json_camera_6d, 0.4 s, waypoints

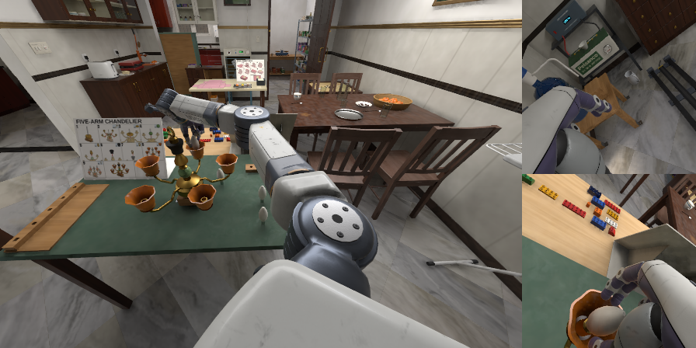R -307 -149 790, -1 78 62, 14 -61 78, 46, tips 15 16 124, 24 77 125, 7 77 125, -10 40 66, -21 39 59. L -607 479 -111, -9 77 64, 99 3 10, 96, tips 15 10 124, 24 -101 126, 6 -104 125, -10 -40 66, -22 -39 59. Base. Head -63 40. Camera 1374, 0 -77 -64
{"right": {"position": [-0.307, -0.149, 0.790], "rotation": [-0.990, -0.094, 0.101, 0.137, -0.614, 0.777], "gripper": 0.046, "thumb": [0.015, 0.016, 0.124], "index": [0.024, 0.077, 0.125], "middle": [0.007, 0.077, 0.125], "ring": [-0.010, 0.040, 0.066], "little": [-0.021, 0.039, 0.059]}, "left": {"position": [-0.607, 0.479, -0.111], "rotation": [-0.053, -0.643, 0.764, 0.995, 0.034, 0.097], "gripper": 0.096, "thumb": [0.015, 0.010, 0.124], "index": [0.024, -0.101, 0.126], "middle": [0.006, -0.104, 0.125], "ring": [-0.010, -0.040, 0.066], "little": [-0.022, -0.039, 0.059]}, "base": [0.000, 0.000, 0.000], "head": [-1.093, 0.693]}

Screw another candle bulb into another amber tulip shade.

{"right": {"position": [-0.286, -0.193, 0.766], "rotation": [-0.992, -0.089, 0.093, 0.128, -0.615, 0.778], "gripper": 0.052, "thumb": [0.015, 0.013, 0.124], "index": [0.023, 0.081, 0.125], "middle": [0.007, 0.080, 0.125], "ring": [-0.010, 0.040, 0.066], "little": [-0.021, 0.039, 0.059]}, "left": {"position": [-0.607, 0.479, -0.111], "rotation": [-0.053, -0.643, 0.764, 0.995, 0.034, 0.097], "gripper": 0.096, "thumb": [0.015, 0.011, 0.123], "index": [0.024, -0.104, 0.125], "middle": [0.006, -0.104, 0.125], "ring": [-0.010, -0.040, 0.066], "little": [-0.021, -0.039, 0.059]}, "base": [0.000, 0.000, 0.000], "head": [-1.092, 0.693]}
